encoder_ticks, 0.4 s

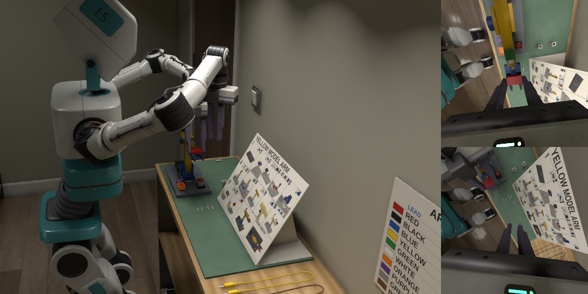R joints 127 40 -98 93 -60 105 1, 430 -200 1143, 0 0 -100, 81 -59 0, 17. L joints 111 16 -93 96 112 -79 -12, 408 -36 1028, 0 -20 -98, 100 -2 0, 42. Torso joints 342. Base. Camera 29 -1506 1706, 28 87 -40, 96 -29 3
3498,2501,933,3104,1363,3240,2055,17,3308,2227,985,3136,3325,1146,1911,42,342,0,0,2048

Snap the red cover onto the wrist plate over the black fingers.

3498,2500,932,3103,1363,3240,2055,17,3299,2229,979,3143,3316,1155,1914,30,342,0,0,2048
